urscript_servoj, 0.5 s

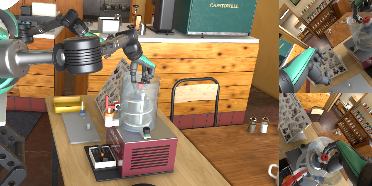R joints 105 34 -99 93 -101 57 -144, 557 -37 340, -1 -2 -100, 88 48 -1, 33, tips 15 23 124, 24 71 125, 6 71 126, -10 40 66, -22 40 59. L joints 47 65 -32 133 50 -86 52, 453 222 360, 13 -1 -99, -99 0 -13, 30, tips 16 -16 107, 16 -78 107, 6 -43 75, -10 -40 66, -21 -39 60. Torso joints 334. Base. Camera 117 -1238 790, 32 88 -36, 95 -32 8
servoj([1.8351, 0.5894, -1.7359, 1.6258, -1.7599, 0.9916, -2.5059]) # right
rq_move(166) # right
set_thumb([0.015, 0.023, 0.124]) # right
set_index([0.024, 0.071, 0.125]) # right
set_middle([0.006, 0.071, 0.126]) # right
set_ring([-0.010, 0.040, 0.066]) # right
set_little([-0.022, 0.040, 0.059]) # right
servoj([0.8174, 1.1356, -0.5639, 2.3150, 0.8782, -1.4937, 0.9025]) # left
rq_move(176) # left
set_thumb([0.016, -0.016, 0.107]) # left
set_index([0.016, -0.078, 0.107]) # left
set_middle([0.006, -0.043, 0.075]) # left
set_ring([-0.010, -0.040, 0.066]) # left
set_little([-0.021, -0.039, 0.060]) # left
set_torso([0.334])
set_base([0.000, 0.000, 0.0000])

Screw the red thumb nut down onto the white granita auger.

servoj([1.7957, 0.6156, -1.6939, 1.5896, -1.6337, 0.9367, -2.7850]) # right
rq_move(198) # right
set_thumb([0.015, 0.031, 0.124]) # right
set_index([0.023, 0.068, 0.126]) # right
set_middle([0.006, 0.067, 0.125]) # right
set_ring([-0.010, 0.040, 0.065]) # right
set_little([-0.021, 0.039, 0.059]) # right
servoj([0.8185, 1.1350, -0.5645, 2.3164, 0.8774, -1.4958, 0.9033]) # left
rq_move(174) # left
set_middle([0.007, -0.044, 0.074]) # left
set_little([-0.021, -0.039, 0.059]) # left
set_base([0.000, 0.000, -0.0001])
